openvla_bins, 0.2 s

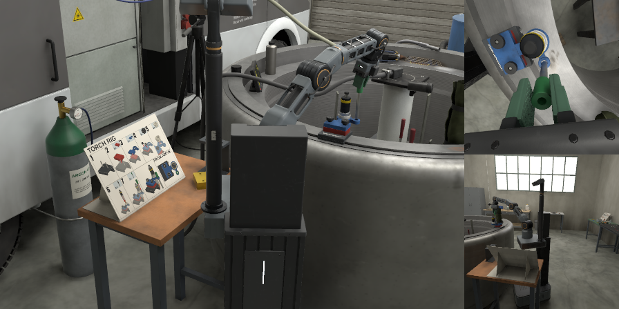R 507 -282 2228, -20 80 56, 66 -32 68, 23. Base. Camera 1949, 1 -90 -43

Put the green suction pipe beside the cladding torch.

128 130 129 128 128 128 1 128 128 128
